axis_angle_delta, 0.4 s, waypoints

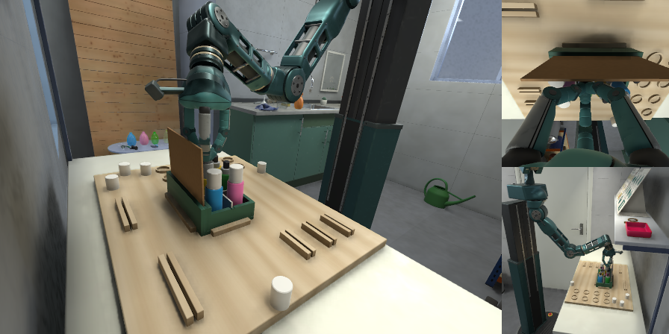R 493 279 1011, -1 -2 -100, -16 -99 2, 0, tips 0 -6 151, 5 3 152, -5 3 152. Base. Camera 536 728 1158, -27 -89 -35, -96 27 8

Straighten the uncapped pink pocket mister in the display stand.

position: 0.0 -0.2 1.2; rotation: 0.38 -0.93 0.00 0.9; gripper: 6.0; thumb: 0.0 3.5 -2.9; index: -4.2 -2.4 -4.9; middle: 4.2 -2.4 -5.0
base: 0.0 0.0 0.0
